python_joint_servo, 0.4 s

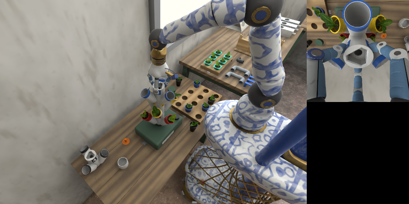R joints -32 18 -13 106 5 56 -42, 459 160 383, 1 0 -100, 51 86 1, 48, tips 0 -32 146, 29 16 146, -26 16 146. Torso joints 574. Base. Camera 72 613 980, 44 -47 -77, -75 -66 -3
arm.servo_j([-0.566, 0.318, -0.220, 1.850, 0.080, 0.974, -0.725])
arm.gripper.move(0.048)
arm.move_thumb(0.000, -0.032, 0.146)
arm.move_index(0.029, 0.016, 0.146)
arm.move_middle(-0.026, 0.016, 0.146)
torso.move(0.574)
base.move(0.000, 0.000, 0.000)

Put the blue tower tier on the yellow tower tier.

arm.servo_j([-0.566, 0.319, -0.220, 1.850, 0.081, 0.973, -0.725])
arm.gripper.move(0.054)
arm.move_thumb(0.000, -0.036, 0.146)
arm.move_index(0.032, 0.018, 0.147)
arm.move_middle(-0.029, 0.017, 0.146)
